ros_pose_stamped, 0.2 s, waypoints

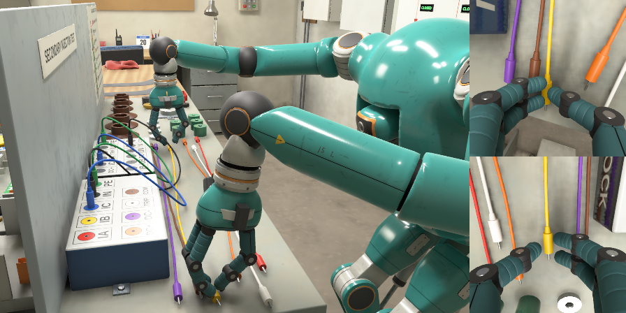R 582 -311 835, -2 0 -100, 100 1 -2, 13, tips 0 -16 146, 12 14 146, -12 15 146. L 575 319 821, 19 4 -98, -97 -15 -20, 1, tips 0 8 143, 12 -9 145, -12 -10 145. Base. Camera 667 805 1189, -22 -91 -34, -97 23 1
right_pose: {position: {x: 0.5819, y: -0.3112, z: 0.8353}, orientation: {x: -0.704, y: -0.710, z: 0.007, w: 0.010}}
right_gripper: {position: 0.0130}
right_thumb: {thumb_x: 0.0000, thumb_y: -0.0156, thumb_z: 0.1458}
right_index: {index_x: 0.0115, index_y: 0.0143, index_z: 0.1464}
right_middle: {middle_x: -0.0115, middle_y: 0.0147, middle_z: 0.1464}
left_pose: {position: {x: 0.5754, y: 0.3190, z: 0.8210}, orientation: {x: -0.756, y: 0.647, z: -0.061, w: 0.077}}
left_gripper: {position: 0.0009}
left_thumb: {thumb_x: 0.0000, thumb_y: 0.0083, thumb_z: 0.1428}
left_index: {index_x: 0.0115, index_y: -0.0092, index_z: 0.1447}
left_middle: {middle_x: -0.0115, middle_y: -0.0102, middle_z: 0.1447}
base: {forward: 0.0000, left: 0.0000, turn_left: 0.000}

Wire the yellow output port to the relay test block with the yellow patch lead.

right_pose: {position: {x: 0.5819, y: -0.3111, z: 0.8236}, orientation: {x: -0.704, y: -0.710, z: 0.006, w: 0.009}}
right_gripper: {position: 0.0128}
right_thumb: {thumb_x: 0.0000, thumb_y: -0.0156, thumb_z: 0.1459}
right_index: {index_x: 0.0115, index_y: 0.0142, index_z: 0.1464}
right_middle: {middle_x: -0.0115, middle_y: 0.0141, middle_z: 0.1461}
left_pose: {position: {x: 0.5671, y: 0.3182, z: 0.8195}, orientation: {x: -0.758, y: 0.649, z: -0.042, w: 0.053}}
left_gripper: {position: 0.0094}
left_thumb: {thumb_x: 0.0000, thumb_y: 0.0138, thumb_z: 0.1454}
left_index: {index_x: 0.0115, index_y: -0.0126, index_z: 0.1463}
left_middle: {middle_x: -0.0115, middle_y: -0.0128, middle_z: 0.1460}
base: {forward: 0.0000, left: 0.0001, turn_left: 0.000}
